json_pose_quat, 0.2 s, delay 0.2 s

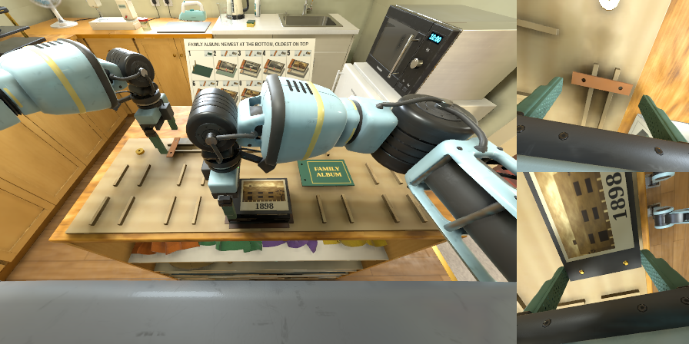R 401 61 73, 0 -2 -100, -100 -1 0, 99. L 619 294 62, 1 0 -100, 100 2 1, 107. Base. Head 0 52. Camera 184 0 435, 62 0 -79, 0 -100 0
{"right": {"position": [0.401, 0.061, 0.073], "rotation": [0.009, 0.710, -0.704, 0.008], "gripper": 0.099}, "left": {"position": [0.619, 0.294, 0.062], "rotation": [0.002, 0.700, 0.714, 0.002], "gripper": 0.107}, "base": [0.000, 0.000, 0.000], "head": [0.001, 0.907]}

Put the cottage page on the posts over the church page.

{"right": {"position": [0.400, 0.061, 0.057], "gripper": 0.110}, "left": {"position": [0.618, 0.294, 0.032], "rotation": [0.002, 0.704, 0.711, 0.002]}, "head": [-0.001, 0.905]}
